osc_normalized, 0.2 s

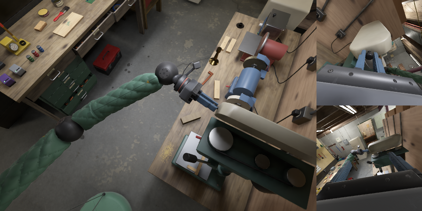R 340 -498 810, 100 -5 -7, -6 -99 -15, 110. L 867 -445 633, -23 -96 -13, -78 10 62, 22. Camera 568 -370 1204, 36 17 -92, 39 -92 -2

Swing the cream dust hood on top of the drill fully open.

[0.000, 0.000, 0.000, 0.000, 0.000, 0.000, -1.00, 0.059, -0.008, -0.006, -0.020, 0.210, 0.053, 1.00]
